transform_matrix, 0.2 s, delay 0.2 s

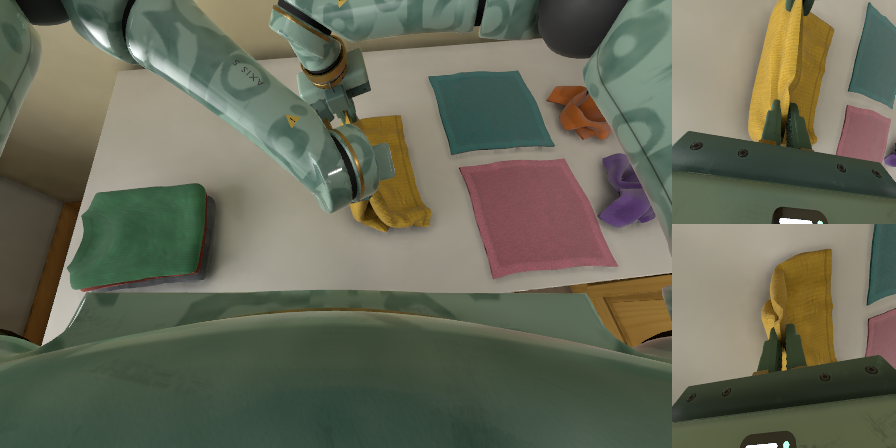R 531 -24 897, 16 -30 -94, 13 -94 33, 7. L 401 -48 897, 52 -23 -82, 11 -94 33, 8. Base. Head 0 69. Camera 145 1 1291, 36 0 -93, 0 -100 0
right matrix: 0.978 0.126 0.165 0.531 0.172 -0.937 -0.303 -0.024 0.116 0.325 -0.939 0.897; gripper: 0.007
left matrix: 0.845 0.107 0.524 0.401 0.261 -0.938 -0.229 -0.048 0.467 0.330 -0.820 0.897; gripper: 0.008
base: 0.000 0.000 0.000
head: 0.002 1.200

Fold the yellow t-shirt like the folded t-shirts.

right matrix: 0.977 0.117 0.181 0.524 0.175 -0.919 -0.354 0.022 0.125 0.377 -0.918 0.829
left matrix: 0.839 0.111 0.532 0.398 0.296 -0.914 -0.276 0.000 0.456 0.389 -0.800 0.830; gripper: 0.006
